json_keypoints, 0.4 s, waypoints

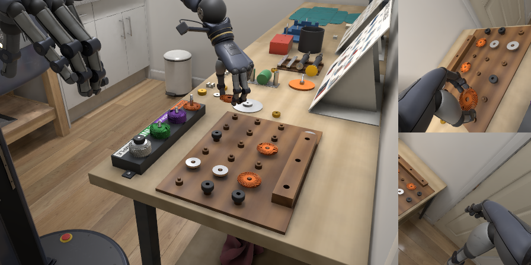R 440 -277 331, 0 0 -100, 100 0 0, 96, tips 15 -12 123, 21 106 124, 4 106 125, -13 107 122, -28 104 102. L 558 212 98, 0 0 -100, -76 65 0, 43, tips 15 -16 124, 23 -74 125, 6 -74 125, -10 -41 57, -22 -41 53. Base. Camera 703 -587 472, -24 83 -51, 96 27 -1
{"right": {"points": [440.1, -277.4, 451.1, 381.9, -277.3, 331.1, 497.9, -277.4, 331.0], "thumb": [14.9, -12.0, 123.1], "index": [21.1, 105.7, 124.2], "middle": [3.9, 106.3, 125.3], "ring": [-12.5, 106.7, 121.6], "little": [-28.1, 104.4, 102.2]}, "left": {"points": [557.4, 212.6, 217.7, 533.8, 232.6, 97.6, 581.7, 191.8, 97.9], "thumb": [15.2, -16.0, 124.4], "index": [23.3, -74.0, 125.1], "middle": [6.4, -74.0, 125.0], "ring": [-9.7, -41.0, 57.5], "little": [-21.6, -40.5, 52.6]}, "base": [0.0, 0.0, 0.000]}

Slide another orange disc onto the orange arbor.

{"right": {"points": [439.5, -277.0, 451.2, 381.5, -277.0, 331.2, 497.5, -277.1, 331.2]}, "left": {"points": [460.7, 242.2, 216.5, 441.8, 256.8, 96.5, 479.4, 226.8, 96.5], "thumb": [15.8, -25.4, 123.4], "index": [22.8, -69.2, 124.4], "middle": [6.4, -69.6, 124.0], "ring": [-10.6, -43.6, 55.2], "little": [-21.7, -41.9, 50.4]}, "base": [-0.6, 0.0, 0.000]}
